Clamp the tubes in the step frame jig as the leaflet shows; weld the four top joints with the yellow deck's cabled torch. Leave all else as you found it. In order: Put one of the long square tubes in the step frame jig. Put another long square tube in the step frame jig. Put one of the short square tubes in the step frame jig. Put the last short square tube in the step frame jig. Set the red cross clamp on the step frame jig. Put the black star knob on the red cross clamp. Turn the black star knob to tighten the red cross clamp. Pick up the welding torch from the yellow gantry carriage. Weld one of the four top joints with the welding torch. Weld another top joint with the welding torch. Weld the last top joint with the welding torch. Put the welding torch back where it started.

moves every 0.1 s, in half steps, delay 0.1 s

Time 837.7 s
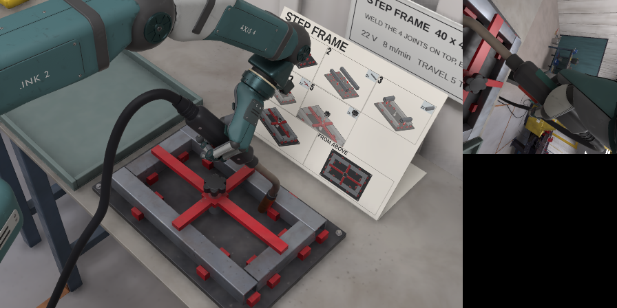C547 R493698436423563507504516401008t514526626i521557624m505540601e475609410

hold
hold
hold
Rt502518497
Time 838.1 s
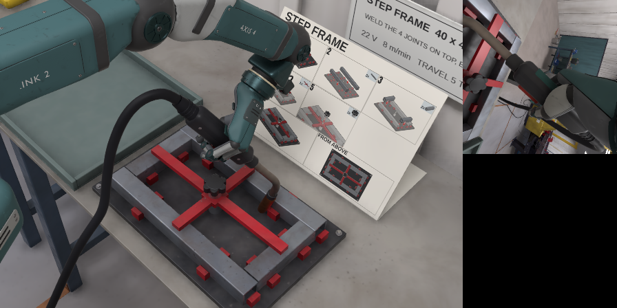C547 R493698436423563507504516401007t514527626i521557624m505540601e475609410

Rt502522495
Rt502524494
Rt502523493
Rt503523493
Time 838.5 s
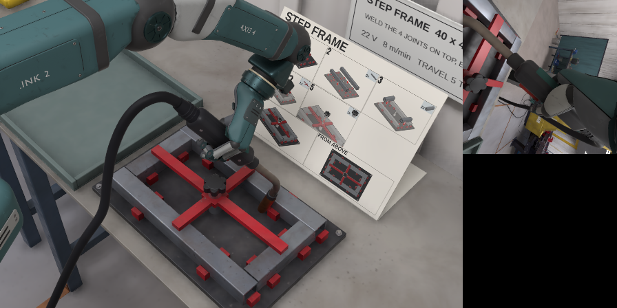C547 R493698436423563507504517402000t514537624i521558624m505542601e475609410

Rt503523492i501500500
hold
hold
hold
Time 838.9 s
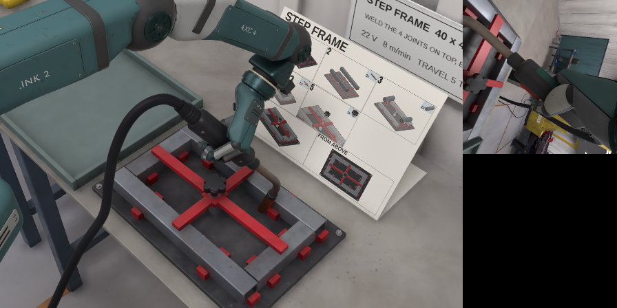C547 R494698436423563508504517402000t514539624i523559625m505542600e475609410

Rt499501500i499498499
hold
R504496510t500503500i498497499
R500500510498502500500t501509498
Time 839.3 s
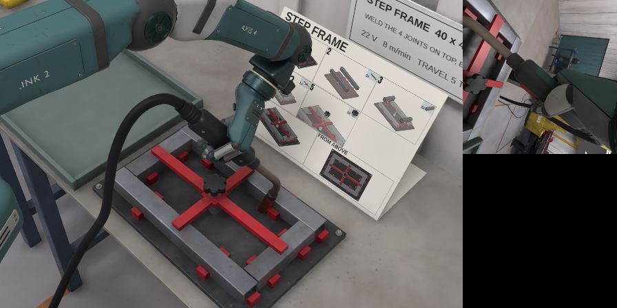C547 R493699436423563508504517402000t513534626i521557624m505541600e475609410

R492502512496502500500t502515496i500499500
R486506512494500502500t504519494i501501501
R484508512494500502500
R486510508494502502500
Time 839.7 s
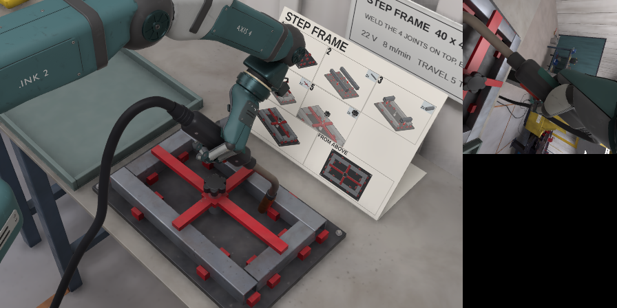C547 R490700436423563505505514401000t514537624i522558625m505541600e474609411

R486510504492502502500t501504500
R486510502492502502500t501505499i501500499
R488510502492502502500t502509498
R492506502t503514496
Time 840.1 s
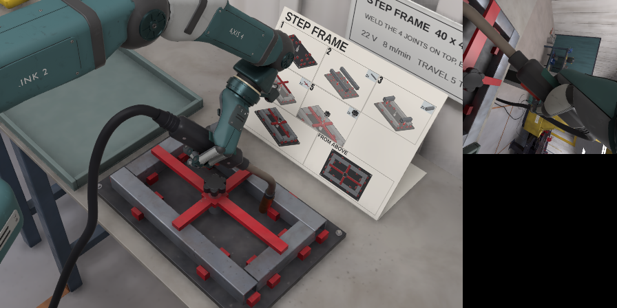C547 R486703435423563502504509401000t513535625i522557624m505541600e472610413

R496504502496502502500t503518495
Rt504521494i499500501
R506496504
hold
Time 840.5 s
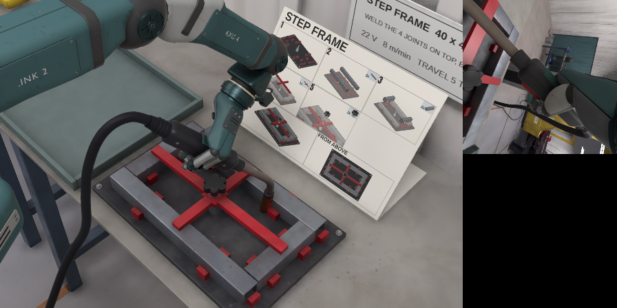C547 R484704435423563501505508400000t514538625i522558625m505542600e472611413

Rt500502499
Ri500500499
Rt501505498
Rt502510497
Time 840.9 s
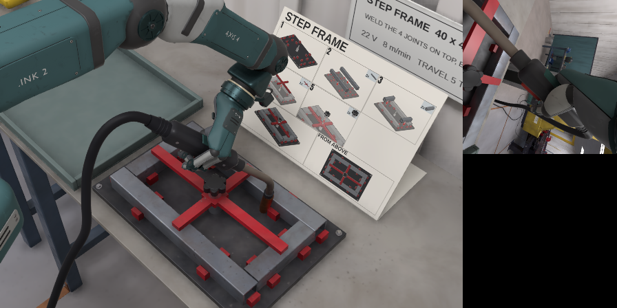C547 R485704435423563501505508400000t513535625i522557624m505541599e472611413

Rt503514495
Rt503517494
hold
R506496504498504500500
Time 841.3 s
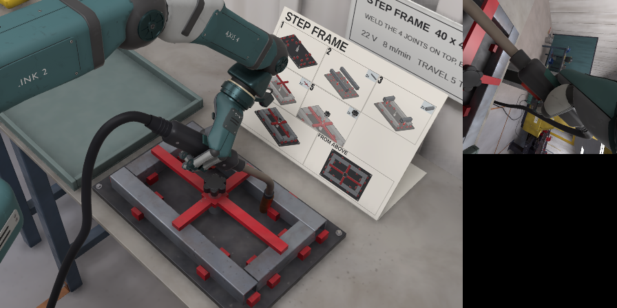C547 R484704435423563501505508400000t515539623i522558624m505541599e472611413

R502498502496504500500
R498502500494504502500
R492508496492504502500
R490510494492504502500
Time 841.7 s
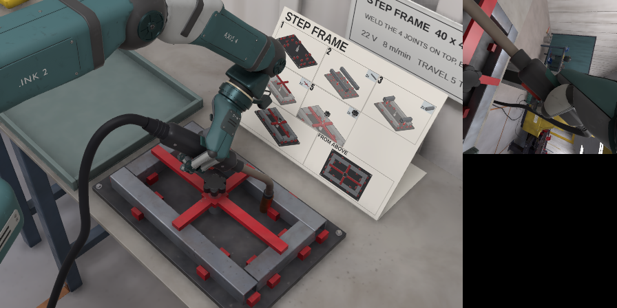C547 R483706434423564500504505400000t515539623i522558624m505541599e471612414

R488512492490504502500
R490512492490506500500t499500502
R492512490490506500500t499501502
R494510492492504502500t500504501
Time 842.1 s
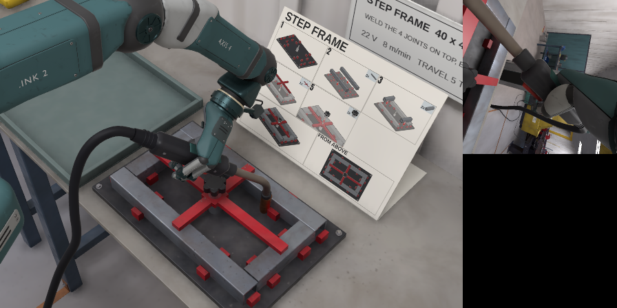C547 R479710433423564497503499400000t513534626i522558624m505541599e470613415

R496508492492504502500t502510499
R502504494t503516496
Rt504521494
hold
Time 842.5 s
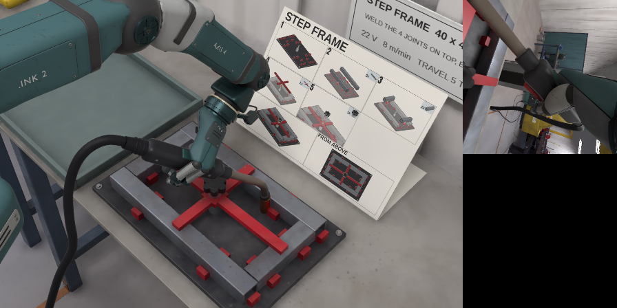C547 R477712432424565496503497400000t514537625i522558624m505542600e470614415

hold
hold
R500494494498502504500
R490492492498500504500
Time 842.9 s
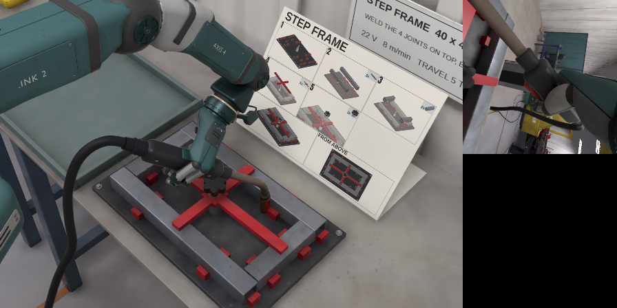C547 R476712432424564495503497400000t514537625i522558624m505542600e469614416

R482490492496500504500
R478488492496500504500
R476484492496498504500
R478480492498498506500
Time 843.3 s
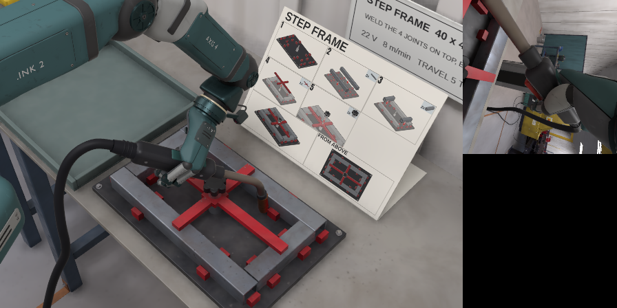C547 R471711431425566493506496400000t516538625i522558624m505542601e467609418

R484470494498498506500
R490460492
R500450490
R510444488498504510500
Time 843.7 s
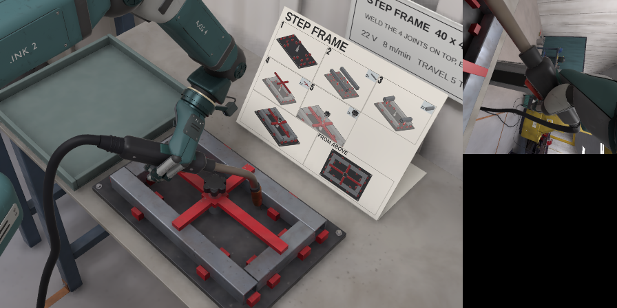C547 R468705430426567492507497400000t516538625i522558624m505542601e466600419

R518444486496506510500
R520450486496506510500t497502499i500500501
R514468488t497503497i501500501
R508482492498502510500t497503497
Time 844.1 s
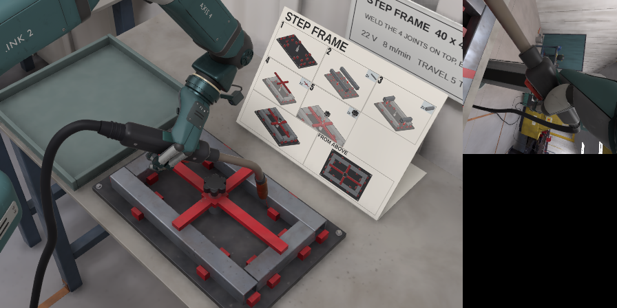C547 R471697429425566494505497400000t515536625i522558625m505541600e467593416

Rt498507496i501499500
Rt499510498i500499500
Rt500513498i499499500
hold
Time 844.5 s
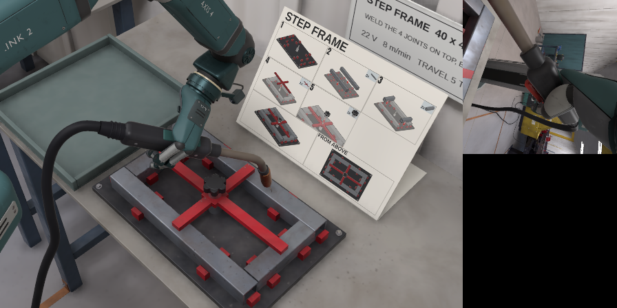C547 R471696429425566494505497400000t514537624i522557625m505540600e467593416

Rt499504500i499501499
Rt499506499i500502499
Rt500510498i500503499
R504492496t501516497
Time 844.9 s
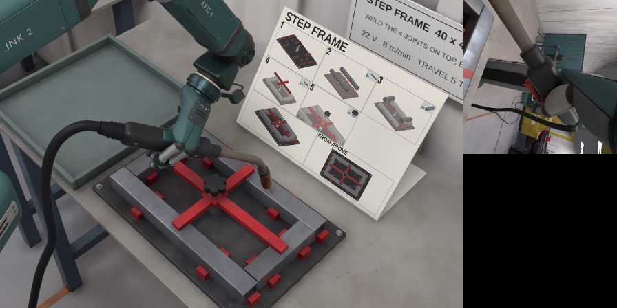C547 R471696429425566494505497400000t514535625i522559623m505540601e467593416

Rt502518496
Rt502521494i501498501
hold
hold
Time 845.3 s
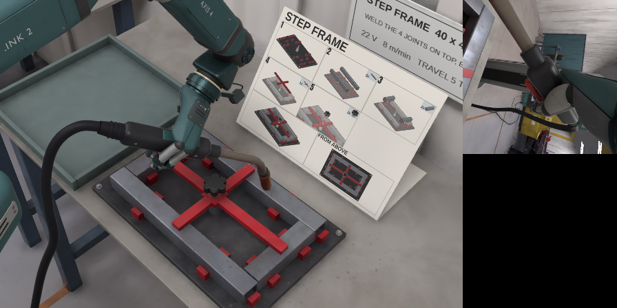C547 R471696429425566494505497400000t515536625i522559624m505541601e467593416

hold
hold
hold
hold
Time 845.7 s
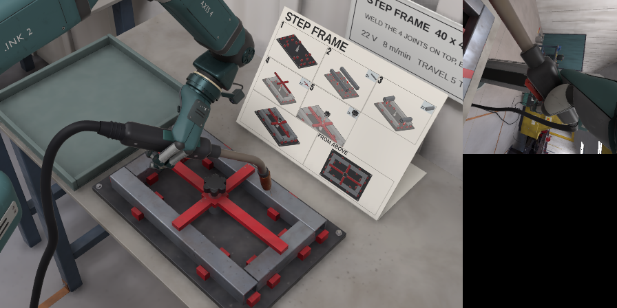C547 R471696429425566494505497400000t515537625i523558624m505541601e467592416

hold
R526496486496508508500
R548498476496516508500
R570500466496520508500
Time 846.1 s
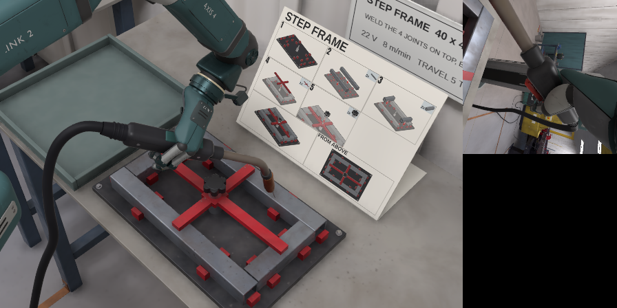C547 R475697427425566497500496400000t515536625i523558624m505541601e470594414

R578500460496522510500
R572504462496522510500
R558508470498518508500
R534518480498510508500
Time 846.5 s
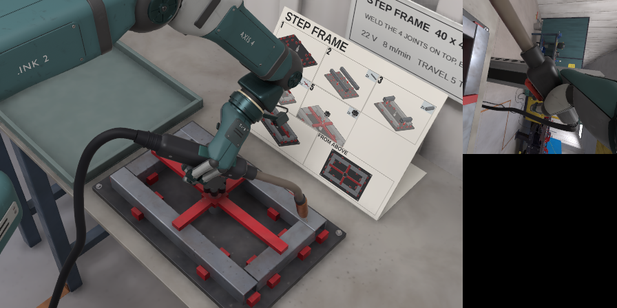C547 R490700421426566508485495401000t515537625i523558624m505541601e478602406

R516524488
R506514494
R504502494
hold
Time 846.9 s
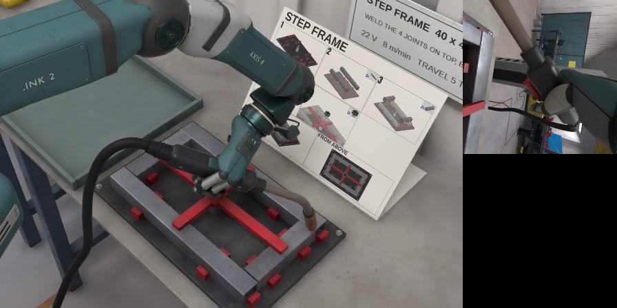C547 R491704421425566508485494401000t515537625i523558624m505541601e479608405

hold
hold
hold
hold
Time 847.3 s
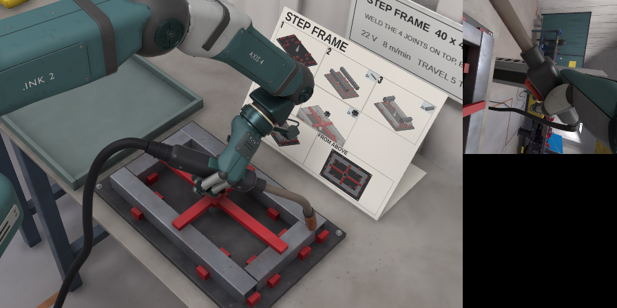C547 R490704421425566508485495401000t515537625i523558624m505541601e479607405

hold
hold
hold
hold
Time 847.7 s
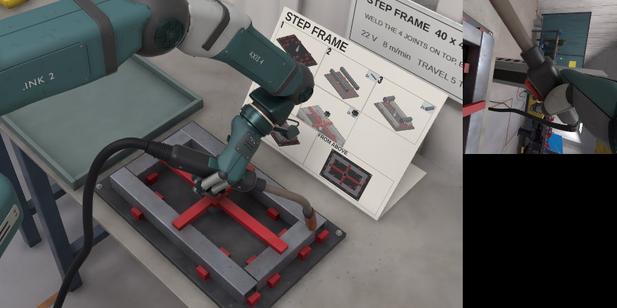C547 R490704421426566508485495401000t515537625i523558624m505541601e479607405

hold
hold
hold
hold
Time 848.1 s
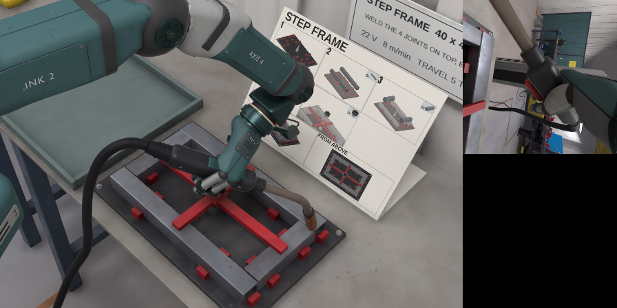C547 R490704421425566508485495401000t515537625i523558624m505541601e479607405

R504496492
R502498490
R504498490498502508500
R504494492
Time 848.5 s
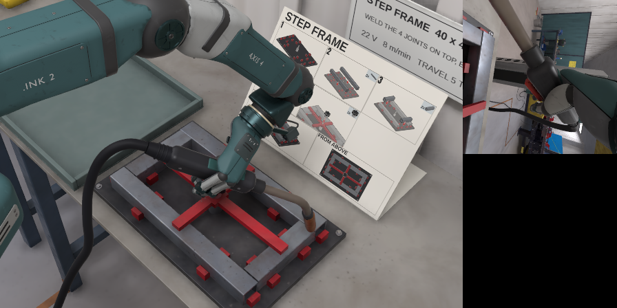C547 R490705421426566508485494401000t515537625i523558624m505541601e479608405

hold
hold
hold
R504492494
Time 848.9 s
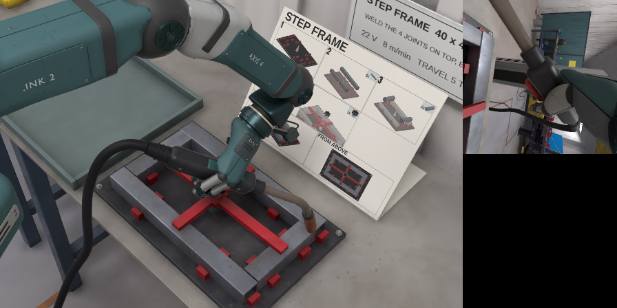C547 R490705421426566508484494401000t515537625i523558624m505541601e479608405

R504494496
hold
hold
R504492492
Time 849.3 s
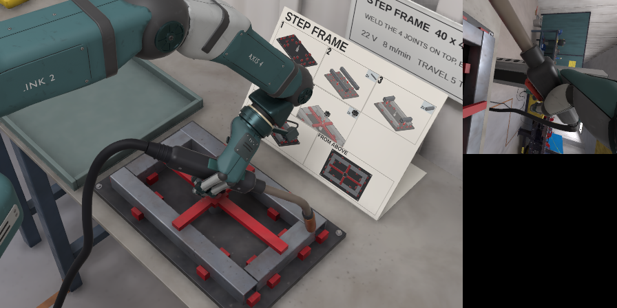C547 R490705421426566507485494401000t515537625i523558624m505541601e479609405

hold
Rt499504498i498487495
Rt499507497i498486494
Rt500510497i498491496
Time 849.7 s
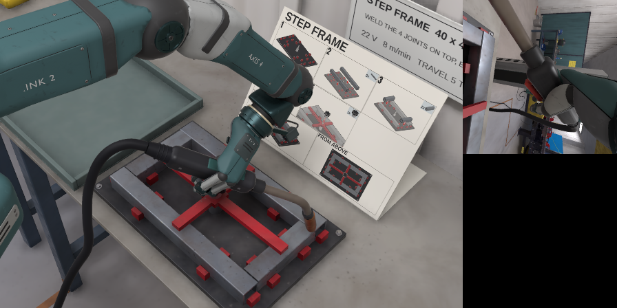C547 R490705421426566507485494401000t514536625i521546620m505540600e479609405

Rt501514496i499499499
Rt502517495i500499499
Rt502518495i500497498
Ri500496498
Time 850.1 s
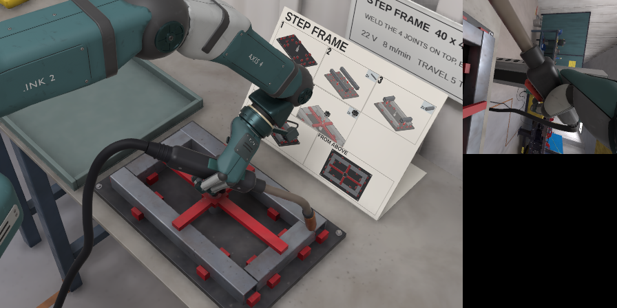C547 R490705421426566507485494401000t515537624i521547620m505540601e479609405

hold
hold
hold
Rt500505500i499493495
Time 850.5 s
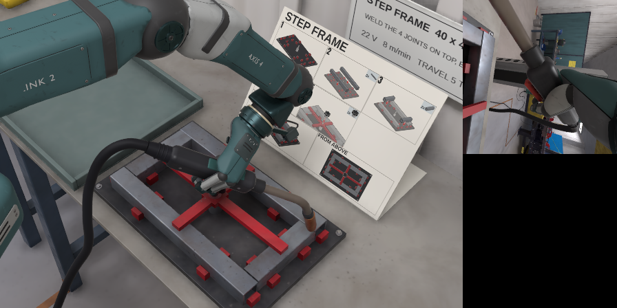C547 R490705421426566507485494401000t515537625i521546619m505540601e479609405

Rt500507499i499492495
Rt501512498i500494496
Rt503519495i501497498
Rt504524493
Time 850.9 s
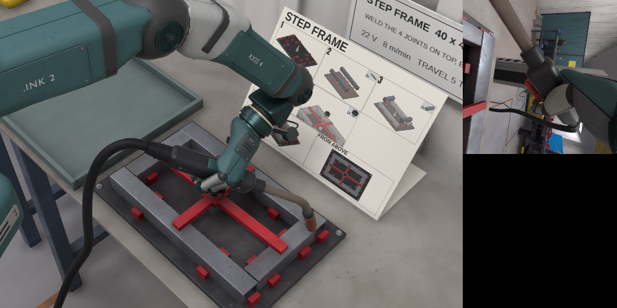C547 R490705421426566507485494401000t514533626i521542616m505540601e479609405

Rt504526491i499498499
hold
hold
hold
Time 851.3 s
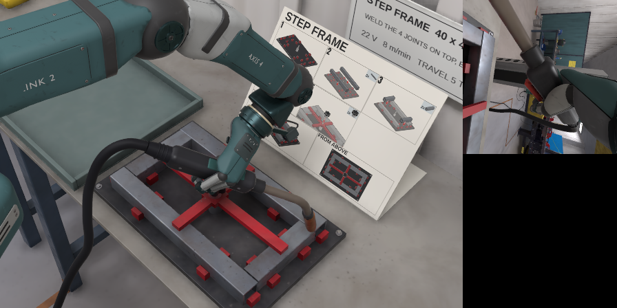C547 R490705421426566507485494401000t514536625i519544618m505541601e479609405

Rt501507498i501494495
Rt502510498i501493495
Rt503514496
Rt505520494i501495497
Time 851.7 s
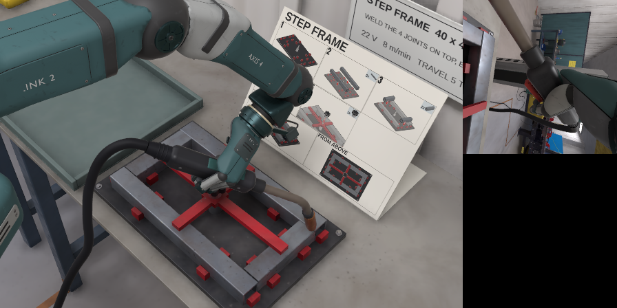C547 R490705421426566507485494401000t514534626i519543616m505540600e479609405

Rt505524492i501496497
Rt505524492
Rt505524491
hold
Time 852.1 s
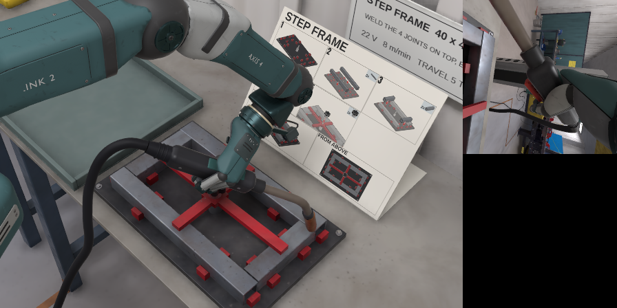C547 R490705421426566507485494401000t515536625i519544616m505540600e479609405

hold
Rt501506499i499503503
Rt501509499
Rt502513498
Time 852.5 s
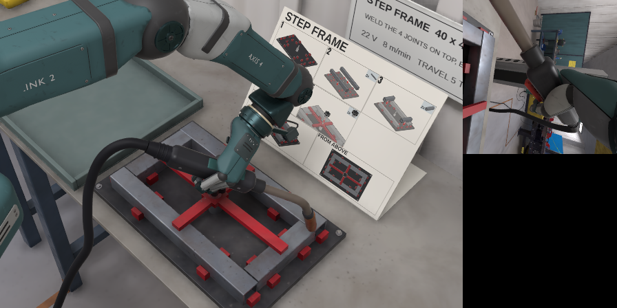C547 R490705421426566507485494401000t515534625i518546618m505540600e479609405

Rt502516497i500504503
Rt503521494i500504503
Rt503525492i500504503
hold
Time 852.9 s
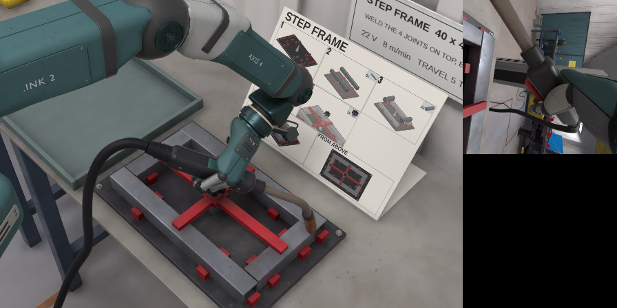C547 R490705421426566507485494401000t516536625i518550622m505541601e479609405

hold
hold
Rt498492499i500496497
Rt498491499
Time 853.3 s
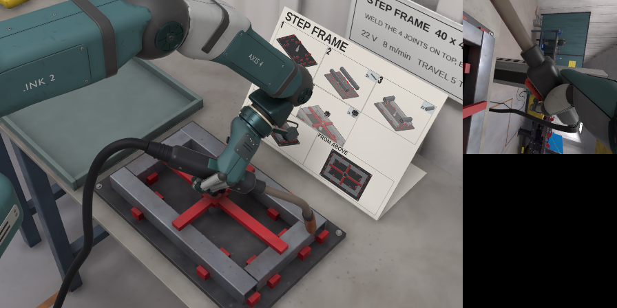C547 R490705421426566507485494401000t516535625i518550622m505540601e479609405

Rt499490499i500496497
Rt499490500i500497497
Rt501496501
Rt503508500i500501500
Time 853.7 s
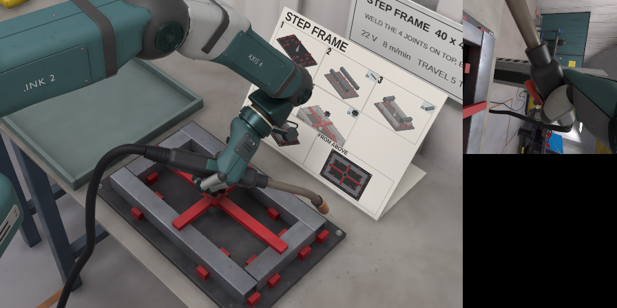C547 R490705421426567507485494401005t514522625i519545617m505539600e479609406

hold
hold
Rt501505500i500502503
Rt501504500
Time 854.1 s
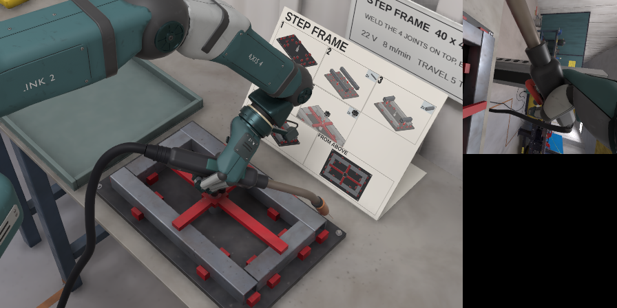C547 R490705421426567507485494401000t515528625i518547619m505539600e479609406

Ri499502502
hold
hold
Ri500499498
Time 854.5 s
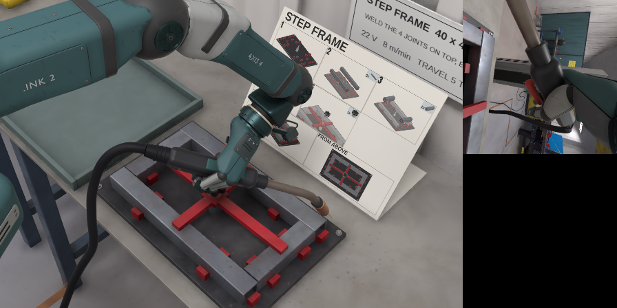C547 R490705421426567507485494401002t515527625i518549621m505539600e479609406

hold
hold
hold
hold
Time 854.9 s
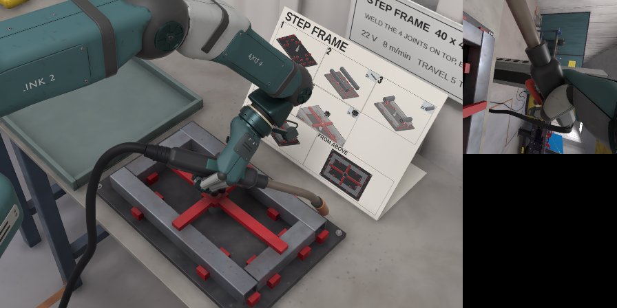C547 R490705421426567507485494401001t515527625i518547619m505539600e479609406

hold
hold
hold
hold
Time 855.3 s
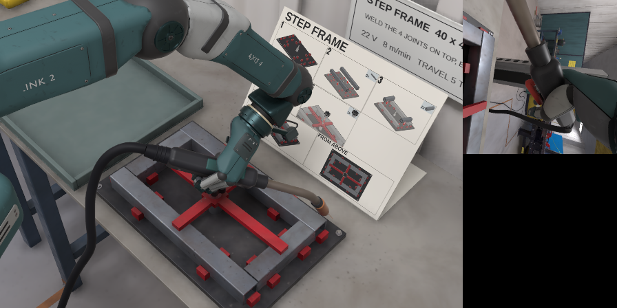C547 R490705421426567507485494401001t515527625i518547619m505539600e479609406

hold
hold
hold
hold
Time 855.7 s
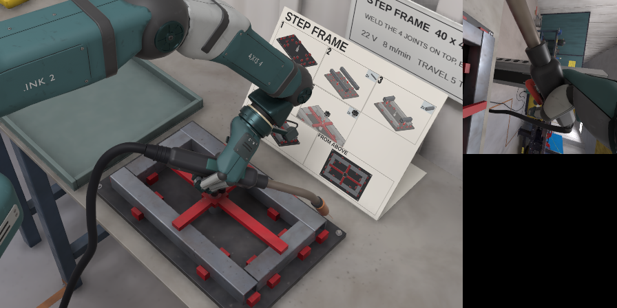C547 R490705421426567507485494401001t515527625i518547619m505539600e479609406

hold
hold
hold
hold
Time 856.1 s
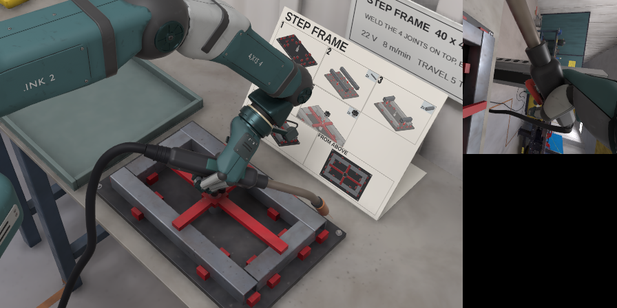C547 R490705421426567507485494401001t515527625i518547619m505539600e479609406

hold
hold
R516488484504504508500
R528486476506508506500
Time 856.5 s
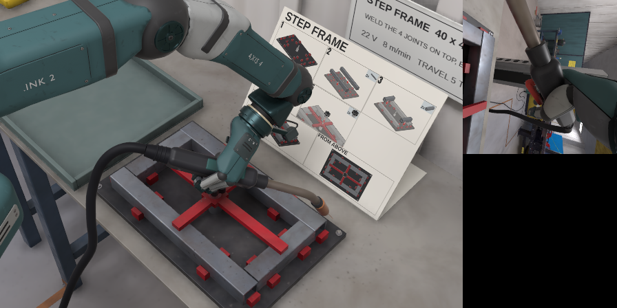C547 R491705420426567509484495401001t515527625i518547619m505539600e479608405

R542482464510512502500
R552480458512514500500
R562478454514514498500
R566478452516514496500
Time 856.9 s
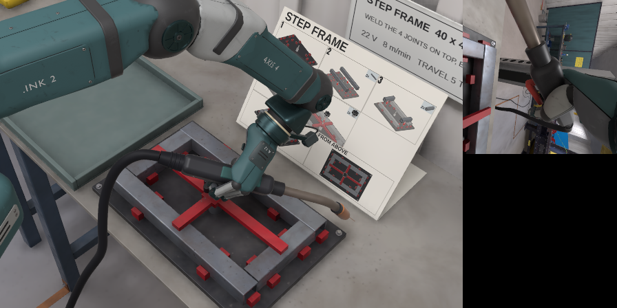C547 R502702414432570521476505403001t515527625i518547619m505539600e484603398

R568480454516514494500
R570484458514512494500
R574488462514510494500
R574492464516508494500
